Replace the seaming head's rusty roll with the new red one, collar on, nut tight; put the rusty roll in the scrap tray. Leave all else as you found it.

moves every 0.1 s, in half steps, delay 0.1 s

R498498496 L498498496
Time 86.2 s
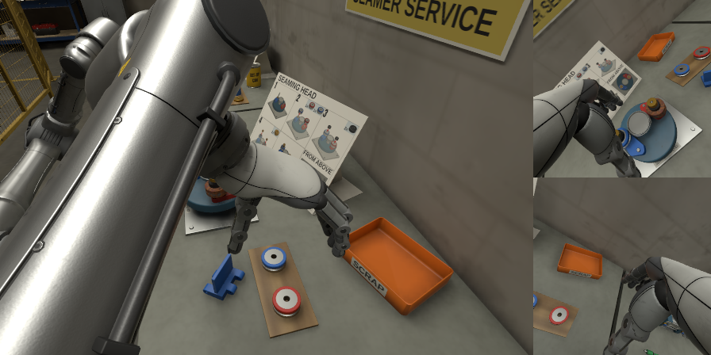C537 R504574311500600500600500509104t509490633i525612635m507613635r489613631e463548226 L440590416500600500400500491104t509510633i525388635m507387635r489387631e352600425

R498494496 L498494496
R498486496e500490504 L499484498e500486500
R496472497e502476504 L497472499e500474500
R496460497e502462504 L496460497e500462500
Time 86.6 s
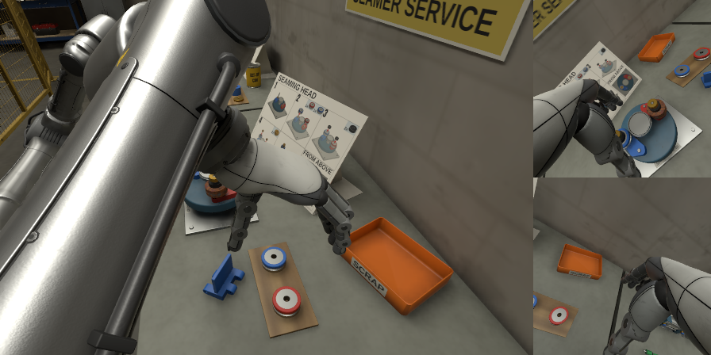C537 R504571311500600500600500509104t509490633i525612635m507613635r489613631e463545226 L440587416500600500400500491104t509510633i525388635m507387635r489387631e352597425

R496452497e498456505 L496450497e500454500
R498446496e498456508 L498444496e504450500
R498446496e498456508 L498446496e504452500
R499452498e499458507 L498452496e500454500
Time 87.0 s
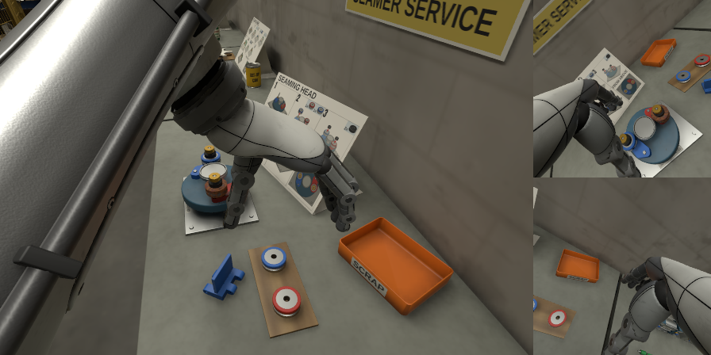C537 R504560311500600500600500509104t509490633i525612635m507613635r489613631e462535226 L440576416500600500400500491104t509510633i525388635m507387635r489387631e353587425

R499456498e500460504 L498456496e498456501
R496458497e500460504 L498456496e500458500
R496460497e502462504 L496460497e500460500
R498456496e500460504 L496456497e500458500
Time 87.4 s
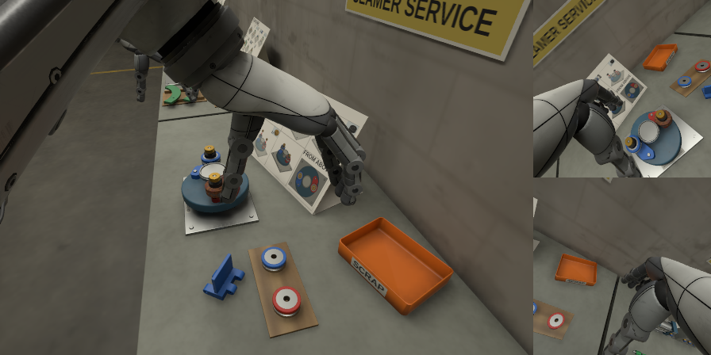C537 R504551311500600500600500509104t509490633i525612635m507613635r489613631e463526227 L440567416500600500400500491104t509510633i525388635m507387635r489387631e353578425

R498456496e500460504 L499456498e500456500
R498458496e500462504 L499458498e500458500
R496458497e500462504 L498458496e500460500
R496460497e502462504 L496458497e500460500
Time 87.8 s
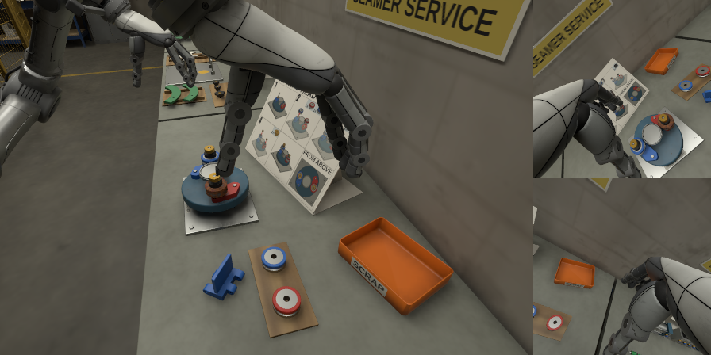C537 R504542311500600500600500509104t509490633i525612635m507613635r489613631e462517226 L440558416500600500400500491104t509510633i525388635m507387635r489387631e353569425

R496458497e502460504 L496456497e500458500
R498460496e502460504 L496460497e498460501
R498468496e504466503 L498470496e496466500
R498482496e504482503 L498482496
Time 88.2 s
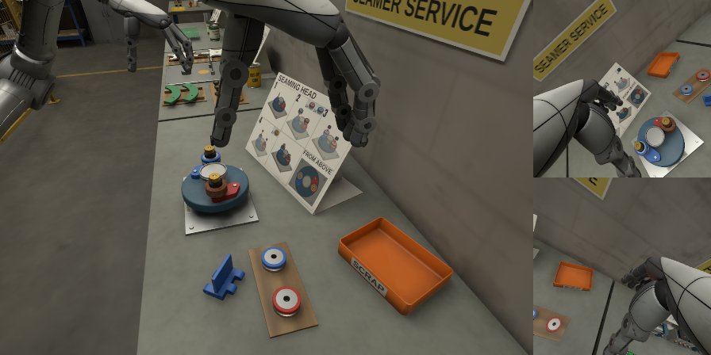C537 R504535311500600500600500509104t509490633i525612635m507613635r489613631e463510226 L440551416500600500400500491104t509510633i525388635m507387635r489387631e353562425

R498494496
hold
hold
hold
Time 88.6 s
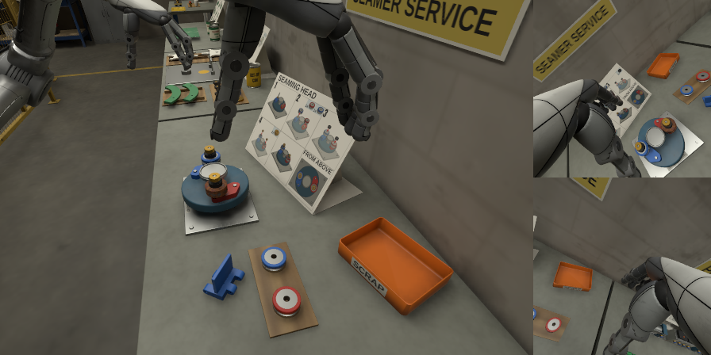C537 R504534311500600500600500509104t509490633i525612635m507613635r489613631e463508226 L440550416500600500400500491104t509510633i525388635m507387635r489387631e352560425

hold
hold
Lr500509501
Lr499540495
Li501500500r500566467
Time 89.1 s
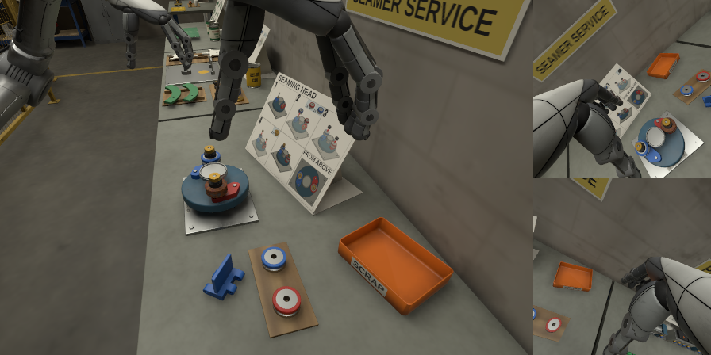C537 R504534311500600500600500509104t509490633i525612635m507613635r489613631e463508226 L440550416500600500400500491104t509510633i525388635m507387635r489393632e352560425

Lr500556446
Lr502527452
Lr501505475
Lr501500490
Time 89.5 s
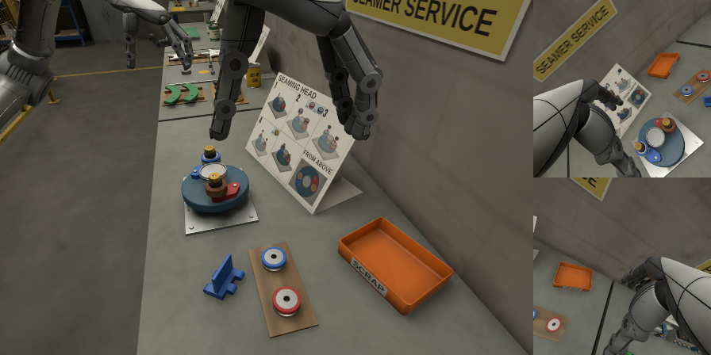C537 R504534311500600500600500509104t509490633i525612635m507613635r489613631e463508226 L440550416500600500400500491104t509510633i526388635m507387635r489457577e352560425

Lr500499495
L503512494500508500500t501495501i500504501m500503500
L516536487500524500500t501491501i500508501m500507500
L526562481500536500500t502489500i500510500m500510500
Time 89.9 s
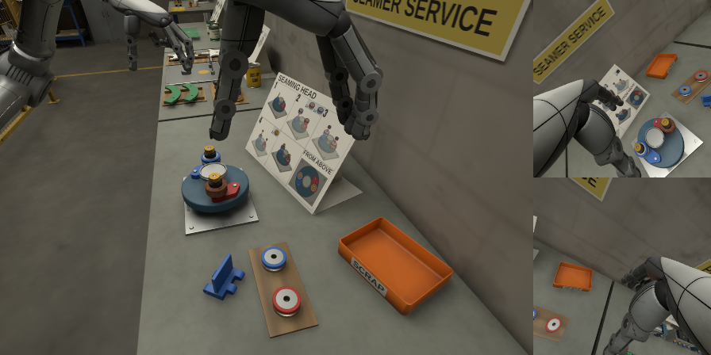C537 R504534311500600500600500509104t509490633i525612635m507613635r489613631e463508226 L441552416500600500400500496101t509507634i526390636m506389635r489456572e352560425

L535582477500540500500t502490500i500510500m500511500
L539594475499540498500t502491500i500509500m500511500
L540596474499538498500t502490500i500510500m500511500
L541596471501538497500t502490500i500510500m500511500e508510502
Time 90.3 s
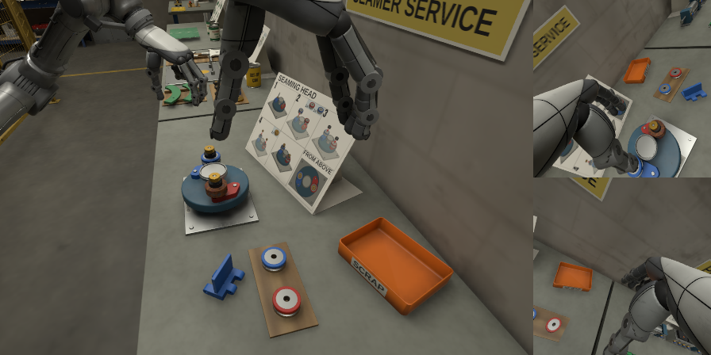C537 R504534311500600500600500509104t509490633i525612635m507613635r489613631e463508226 L450573411499600500404499528071t512493634i526405636m506405635r489456572e352567425

L541596471501540497500t502489500i500510500m500511500e513500502
L539594472499540498500t502490500i500510500m500511500
L540594474499540498500t501491500i500506500m500505500
L537586476499538498500t500498500i500505500m500505500
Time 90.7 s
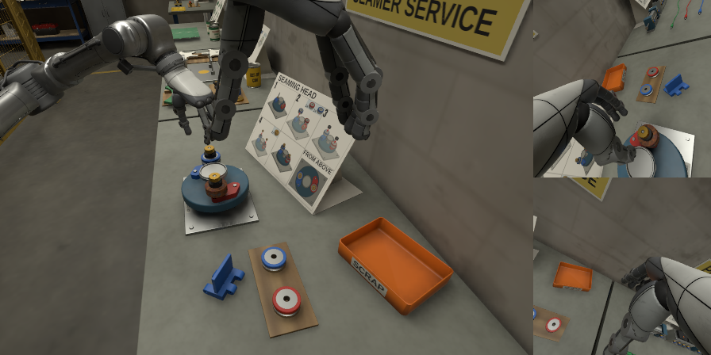C537 R504534311500600500600500509104t509490633i525612635m507613635r489613631e463508226 L459594405499600500417499555046t514480634i526417636m506418635r489456572e356565426

L530570479498538496500t500498500i500504500m500504500
L519546485500530496500t500498499i500504499m500502499r500500499
L508518494501516497500t501485497i499508498m500507498r500500497
Lt500499500i500501500m500501500r500501500
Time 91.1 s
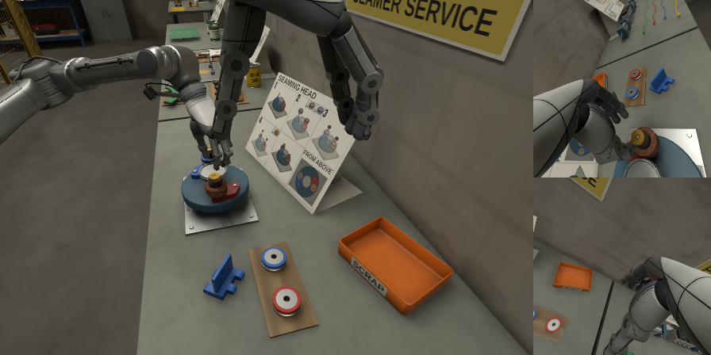C537 R504534311500600500600500509104t509490633i525612635m507613635r489613631e463508226 L464605403499600500430499571036t514475633i525423635m506422634r489456571e362563426

L496496497t500496500i500502500m500503500r500501500
Lt499507502i500496501m500497501r500500501
Li500498500
hold
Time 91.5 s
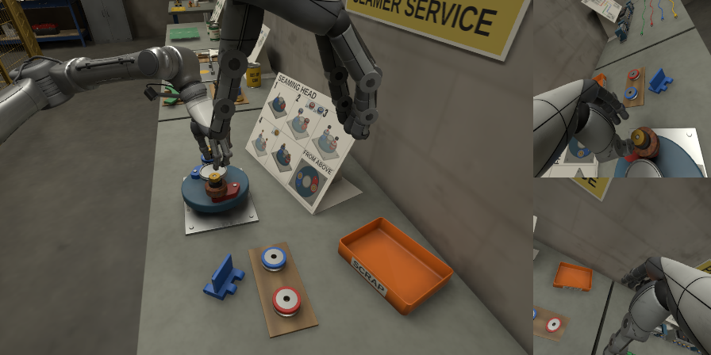C537 R504534311500600500600500509104t509490633i525612635m507613635r489613631e463508226 L464605402500600500430500572038t514476634i525422635m506422635r489457571e362563426

L497496495
hold
hold
hold
hold
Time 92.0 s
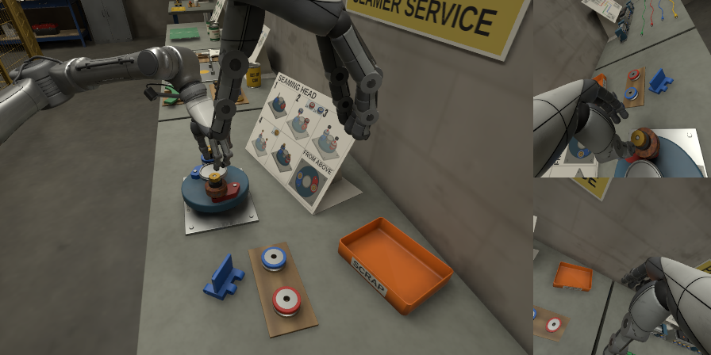C537 R504534311500600500600500509104t509490633i525612635m507613635r489613631e463508226 L464605402500600500430500572040t514477634i525422635m506421635r489457571e362563426

L496498497500538500500
L496500497500576500500
L499500498500592500500
L499504498500590500500
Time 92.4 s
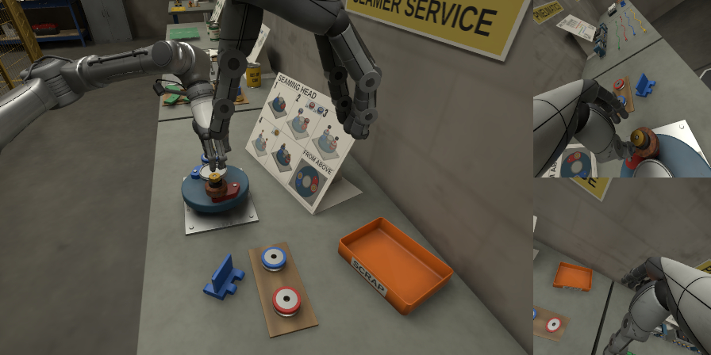C537 R504534311500600500600500509104t509490633i525612635m507613635r489613631e463508226 L464605402500600500467500594040t514477634i525422635m506421635r489457571e373566427

L498510496498572501500
L495520496501552502500
L493524495501542502500e544530492
L494526494500540500500e536506495
